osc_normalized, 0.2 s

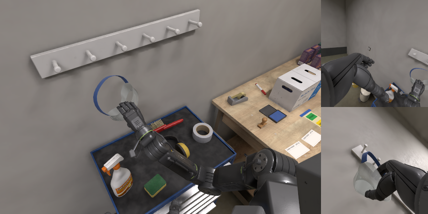R 594 -363 417, 71 -64 -28, 31 -7 95, 38, tips 12 10 104, 17 61 105, 3 61 105, -11 60 102, -24 59 91. L 367 45 664, 35 -73 -59, -91 -42 -2, 81, tips 13 10 103, 18 -89 104, 3 -90 105, -11 -90 102, -24 -88 86. Camera 310 134 977, 18 -69 -70, -97 -22 -3

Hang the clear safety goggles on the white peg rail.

[0.056, 0.044, 0.181, 0.102, -0.159, -0.127, 0.41, 0.000, 0.000, 0.000, 0.000, 0.000, 0.000, 0.000, 0.000, 0.000, 0.000, 0.000, 0.000, 0.000, 0.000, 0.000, 0.000, 0.000, 0.000, 0.000, 0.000, 0.000, -1.00, 0.000, 0.000, 0.000, 0.000, 0.000, 0.000, 0.000, 0.000, 0.000, 0.000, 0.000, 0.000, 0.000, 0.000, 0.000]
